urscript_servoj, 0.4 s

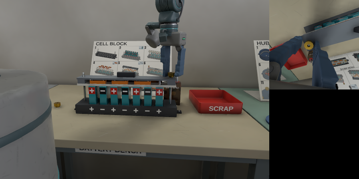R joints 51 47 88 0 45 -3, 416 -486 952, 0 0 -100, 75 67 0, 37. Torso joints 264. Base. Camera -311 -275 1079, 96 -11 -25, -12 -99 -1
servoj([0.8988, 0.8183, 1.5355, -0.0015, 0.7848, -0.0554])
rq_move(151)
set_torso([0.264])
set_base([0.000, 0.000, 0.0000])

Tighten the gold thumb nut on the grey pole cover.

servoj([0.9138, 0.7974, 1.5806, 0.0066, 0.7650, -1.0263])
